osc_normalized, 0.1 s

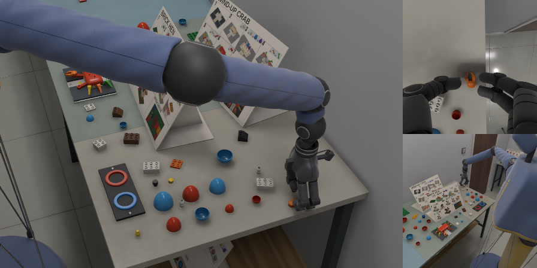R 625 -832 826, 0 0 -100, -55 -84 0, 32, tips 0 -28 159, 15 27 161, -15 26 160. Base. Camera -355 -1361 1999, 55 51 -66, 68 -73 1

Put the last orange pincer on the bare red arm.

[-0.009, 0.006, -0.026, 0.001, 0.001, 0.017, 0.58, 0.000, 0.000, 0.000, 0.000, 0.000, 0.000, 0.000, 0.000, 0.000, 0.000, 0.000, 0.000]
